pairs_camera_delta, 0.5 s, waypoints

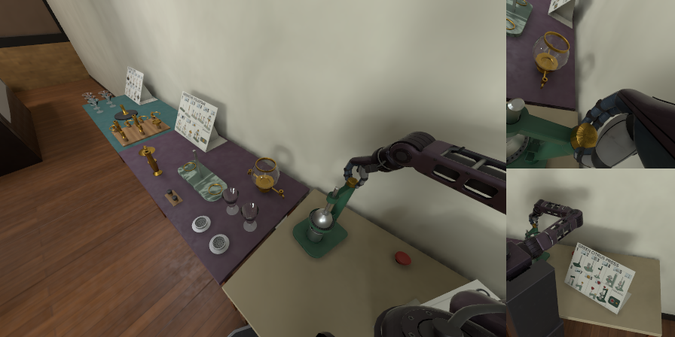R 322 41 571, 2 79 61, -21 -60 78, 24, tips 11 19 104, 20 56 105, 5 55 105, -8 34 48, -18 34 44. Base. Head -14 43. Camera 713, 0 -73 -68

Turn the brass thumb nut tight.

position x=+0 y=+0 z=-1 rotation rx=+0.5 ry=+28.2 rz=+26.6 grip=-15 thumb thumb_x=+4 thumb_y=+16 thumb_z=-4 index index_x=-1 index_y=-7 index_z=-2 middle middle_x=+0 middle_y=-9 middle_z=-3 ring ring_x=+0 ring_y=+0 ring_z=-1 little little_x=+0 little_y=+1 little_z=-1 | base forward=+0 left=+0 turn_left=+0.0
